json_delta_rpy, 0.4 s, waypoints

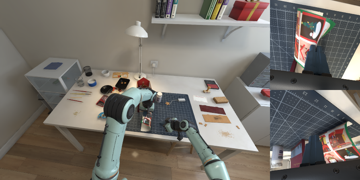R 418 286 73, -5 67 -74, -100 -8 0, 0. L 349 397 125, -1 7 -100, -70 71 6, 2. Camera 6 65 820, 44 58 -69, 80 -61 0

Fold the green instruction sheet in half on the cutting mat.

{"right": {"position": {"x": 0.0, "y": 0.1, "z": -0.1}}, "left": {"position": {"x": -0.5, "y": 3.4, "z": -33.4}, "rotation": {"roll": -26.2, "pitch": -23.9, "yaw": 6.2}, "grip": 0.01}}
